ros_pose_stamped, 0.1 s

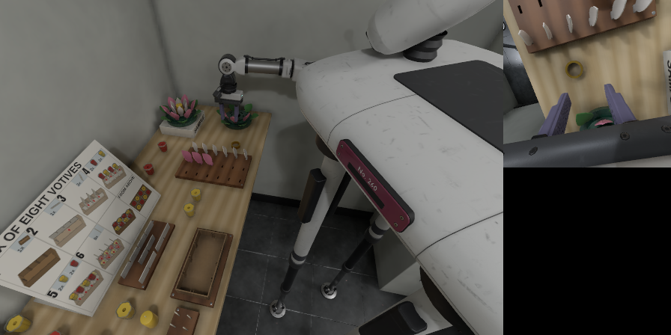R 713 242 137, -14 8 -99, 52 86 0, 51. Base. Camera -153 407 768, 65 -20 -74, -30 -95 0
pose: {position: {x: 0.7131, y: 0.2419, z: 0.1367}, orientation: {x: -0.267, y: -0.960, z: -0.019, w: 0.077}}
gripper: {position: 0.0507}
base: {forward: 0.0000, left: 0.0000, turn_left: 0.000}

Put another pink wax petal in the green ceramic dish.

pose: {position: {x: 0.6736, y: 0.2763, z: 0.1367}, orientation: {x: -0.480, y: -0.873, z: -0.036, w: 0.071}}
base: {forward: -0.0002, left: -0.0001, turn_left: 0.000}
